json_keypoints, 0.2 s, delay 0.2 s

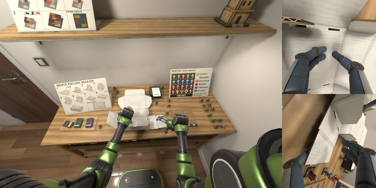R 485 -210 57, 54 51 -67, 49 46 75, 65, tips 0 -42 146, 12 40 147, -12 40 146. L 552 48 35, 2 0 -100, 100 -3 2, 14, tips 0 16 145, 12 -15 147, -12 -15 147. Base. Head -5 50. Camera 111 -8 894, 64 -6 -77, -10 -100 0
{"right": {"points": [419.6, -271.7, 136.9, 464.2, -229.6, 25.4, 505.2, -191.0, 88.4], "thumb": [0.0, -41.5, 145.6], "index": [11.5, 40.3, 146.8], "middle": [-11.5, 39.9, 146.4]}, "left": {"points": [549.6, 48.2, 155.1, 569.0, 48.0, 35.5, 535.1, 49.0, 34.8], "thumb": [0.0, 16.2, 145.4], "index": [11.5, -14.7, 146.7], "middle": [-11.5, -14.9, 146.6]}, "base": [0.0, 0.0, 0.000], "head": [-0.096, 0.869]}

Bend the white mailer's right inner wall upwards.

{"right": {"points": [416.9, -271.1, 124.1, 461.6, -229.2, 12.8, 502.3, -190.7, 75.1], "thumb": [0.0, -40.6, 145.6], "index": [11.5, 40.0, 146.0], "middle": [-11.5, 40.2, 146.4]}, "left": {"points": [497.5, 50.0, 126.8, 556.4, 48.0, 20.9, 524.5, 49.0, 8.7], "index": [11.5, -15.2, 146.3], "middle": [-11.5, -15.2, 146.2]}, "base": [0.0, 0.1, 0.000]}
